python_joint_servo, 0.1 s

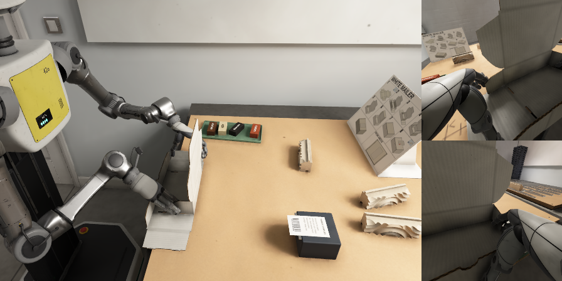R joints 6 13 -56 114 -35 -87 108, 495 -47 18, 40 32 -86, 73 -68 8, 104, tips 8 -20 128, 27 117 132, 5 128 128, -8 118 129. L joints 3 35 -25 124 28 -58 41, 531 191 34, 4 -42 -91, -99 13 -11, 104, tips 8 18 128, 24 -122 130, 6 -122 131, -11 -122 126. Torso joints 727. Base. Camera 737 -811 805, -9 82 -56, 100 9 -2
right.servo_j([0.107, 0.232, -0.974, 1.991, -0.609, -1.522, 1.886])
right.gripper.move(0.104)
right.move_thumb(0.008, -0.020, 0.128)
right.move_index(0.027, 0.117, 0.132)
right.move_middle(0.005, 0.128, 0.128)
right.move_ring(-0.008, 0.118, 0.129)
left.servo_j([0.052, 0.614, -0.438, 2.159, 0.491, -1.020, 0.714])
left.gripper.move(0.104)
left.move_thumb(0.008, 0.018, 0.128)
left.move_index(0.024, -0.122, 0.130)
left.move_middle(0.006, -0.122, 0.131)
left.move_ring(-0.011, -0.122, 0.126)
torso.move(0.727)
base.move(0.000, 0.000, 0.000)

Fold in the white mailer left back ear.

right.servo_j([0.102, 0.236, -0.961, 1.988, -0.566, -1.498, 1.892])
right.move_index(0.025, 0.118, 0.131)
right.move_middle(0.006, 0.120, 0.131)
right.move_ring(-0.011, 0.114, 0.131)
left.servo_j([0.012, 0.609, -0.441, 2.207, 0.458, -1.042, 0.735])
left.move_thumb(0.008, 0.019, 0.128)
left.move_index(0.024, -0.121, 0.130)
